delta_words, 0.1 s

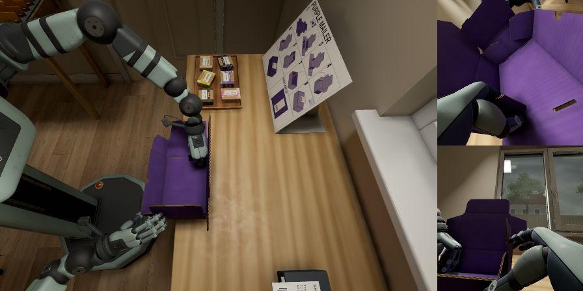R -188 619 116, 59 33 74, 71 -65 -28, 81, tips 12 -11 103, 18 85 105, 4 89 105, -11 90 103. L -80 683 312, -8 100 -3, -32 1 95, 0, tips 13 -29 103, 17 -40 104, 4 -40 103, -10 -40 102. Base. Camera 1476, 0 88 48, 100 0 0

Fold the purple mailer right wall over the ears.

R right 5 up 4 away 1 tipaway 0t500502501i500493501m500499500r501498500 L left 2 down 17 away 2 tipleft 1t501489496i500505498m500502500r500500500 B500500500
